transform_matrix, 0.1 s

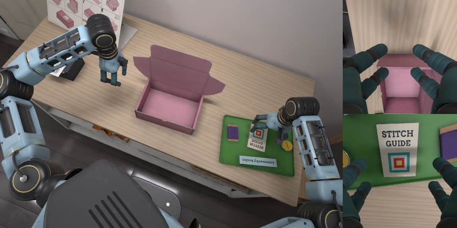R 529 -351 92, 0 0 -100, -5 100 0, 84, tips 18 -50 131, 19 50 131, -19 50 131, -19 -50 131. L 468 250 189, 0 -1 -100, 100 7 0, 31, tips 18 24 131, 19 -24 131, -19 -24 131, -19 24 131. Base. Camera 137 -57 862, 37 9 -92, 37 -93 6
right matrix: -0.999 -0.045 0.003 0.529 -0.045 0.999 0.003 -0.351 -0.003 0.003 -1.000 0.092; gripper: 0.084; thumb: 0.018 -0.050 0.131; index: 0.019 0.050 0.131; middle: -0.019 0.050 0.131; ring: -0.019 -0.050 0.131
left matrix: -0.069 0.998 -0.003 0.468 0.998 0.069 -0.005 0.250 -0.005 -0.004 -1.000 0.189; gripper: 0.031; thumb: 0.018 0.024 0.131; index: 0.019 -0.024 0.131; middle: -0.019 -0.024 0.131; ring: -0.019 0.024 0.131
base: 0.000 0.000 0.000

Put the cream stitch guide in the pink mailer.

right matrix: -0.999 -0.054 0.002 0.527 -0.054 0.999 0.003 -0.353 -0.002 0.003 -1.000 0.068; gripper: 0.089; thumb: 0.018 -0.053 0.131; index: 0.019 0.052 0.131; middle: -0.019 0.053 0.131; ring: -0.019 -0.052 0.131
